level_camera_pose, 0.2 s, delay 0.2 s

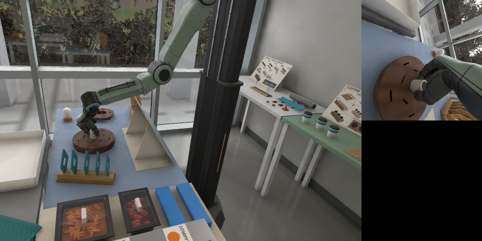R -386 658 1100, 31 90 30, -83 11 55, 30, tips 20 30 148, 31 79 150, 8 78 149, -13 48 76. Base. Camera 1486, 5 44 90, 99 -11 0
R404665525531590530417511555030t500500500i500500500m500500500r500500500 B500500500

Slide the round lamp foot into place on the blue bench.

R403662525531590530417511554014t502530491i498483495m499486495r500500496
